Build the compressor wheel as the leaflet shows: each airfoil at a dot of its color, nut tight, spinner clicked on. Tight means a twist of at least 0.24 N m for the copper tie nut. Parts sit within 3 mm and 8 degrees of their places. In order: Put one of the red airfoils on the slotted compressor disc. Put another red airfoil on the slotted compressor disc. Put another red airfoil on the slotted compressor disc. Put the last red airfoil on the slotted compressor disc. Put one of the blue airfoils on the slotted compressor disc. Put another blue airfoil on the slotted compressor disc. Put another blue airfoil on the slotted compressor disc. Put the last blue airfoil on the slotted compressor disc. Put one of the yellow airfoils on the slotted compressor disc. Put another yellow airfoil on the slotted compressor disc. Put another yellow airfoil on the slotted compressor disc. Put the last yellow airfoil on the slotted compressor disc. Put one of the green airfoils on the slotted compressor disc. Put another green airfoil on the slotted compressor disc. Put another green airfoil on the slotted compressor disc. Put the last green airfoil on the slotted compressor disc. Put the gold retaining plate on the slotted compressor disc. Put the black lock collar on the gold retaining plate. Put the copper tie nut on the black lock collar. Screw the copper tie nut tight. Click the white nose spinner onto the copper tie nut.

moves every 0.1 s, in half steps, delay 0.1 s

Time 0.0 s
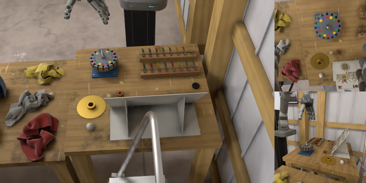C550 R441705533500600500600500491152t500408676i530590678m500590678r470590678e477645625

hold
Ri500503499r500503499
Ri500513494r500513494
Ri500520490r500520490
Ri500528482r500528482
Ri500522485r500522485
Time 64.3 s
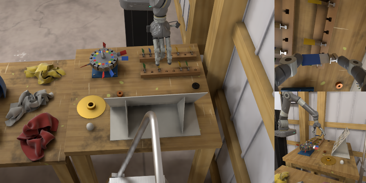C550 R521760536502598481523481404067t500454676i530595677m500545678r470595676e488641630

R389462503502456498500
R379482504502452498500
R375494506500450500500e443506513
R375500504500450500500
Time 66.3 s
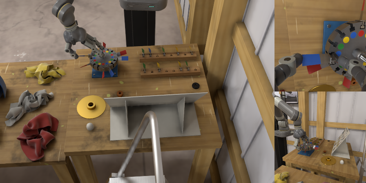C550 R426771540518598499598482502068t500454676i530595677m500545678r470595676e437665630

R498516498495496494500
R498520500496498496500
R502522500
R500514500
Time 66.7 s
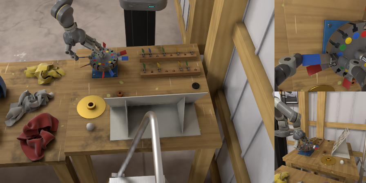C550 R426775540521598497598479504068t500454675i530595677m500546678r470595676e434668630

hold
hold
R500500500
R500500500500500498500
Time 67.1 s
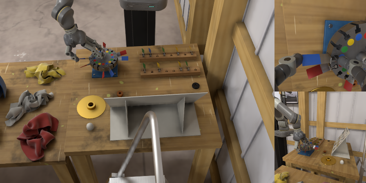C550 R426775540521598496598479504068t500454675i530595677m500546678r470595676e434668630

Rt500506499m500491499
Rt500499500m500499500
R500500500t500498500m500501500
Rt500497500m500502500
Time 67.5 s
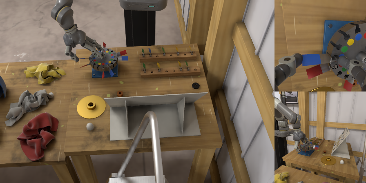C550 R426775540522597496597478504070t500453676i530595677m500547678r470595676e433668630

Rt500488501i500529481m500494500r500529482
Rt500494501i500523486m500490499r500523487
Rt500500501i500510494m500483498r500510494
Rt500489500i500511491m500507501r500510492
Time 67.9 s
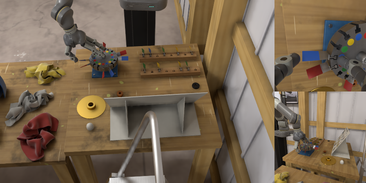C550 R426775540522597496597478504071t500446676i530616664m500541677r470616664e433668630

Rt500498499m500512501
Rt500502499
Rt500507499
Ri500501499
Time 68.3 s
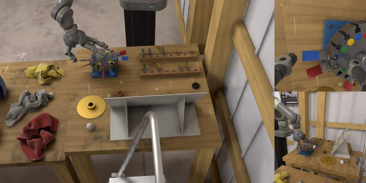C550 R426775540522597496597478504080t500445676i530624657m500549678r470624658e433668630

hold
hold
R500472500t500499500m500502500
R504444502500504500500t500498500m500503500
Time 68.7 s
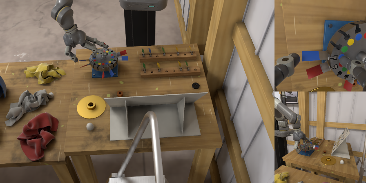C550 R426771540522597496597478504079t500447676i530625657m500550678r470624657e434667631

R533430511500518500500
R566434522502534500500
R596458528502548500500
R616486532502558498500e577432543
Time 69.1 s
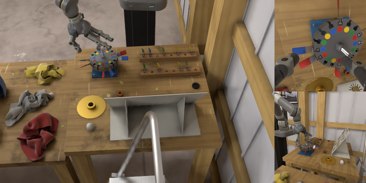C550 R440760544520598492596478480083t500446676i530625657m500552678r470624657e446654638

R621500536502562498500e587438539
R625500537502562498500
R627498537500562498500
R625498537500562496500
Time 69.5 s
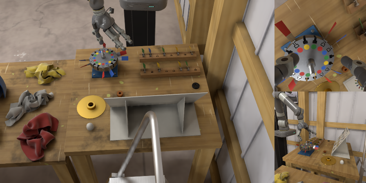C550 R470760552514598483571478433083t500446676i530625657m500552678r470624657e469641646

R623500536500562496500
R624500534500560496500
R616500534500556498500
R606500531500554498500
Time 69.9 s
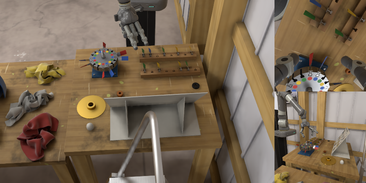C550 R494760559507597478538477410083t500446676i530625657m500552678r470624657e494635654

R590508526500546496500
R571522518500534496500
R559530513500528498500
R547542512500524498500
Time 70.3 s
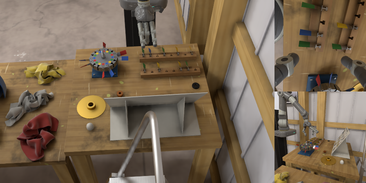C550 R511764563501597477510477403083t500446676i530625657m500552678r470624657e499635655

R527562508500514498500
R512578503500506498500
R504576498
R504566500
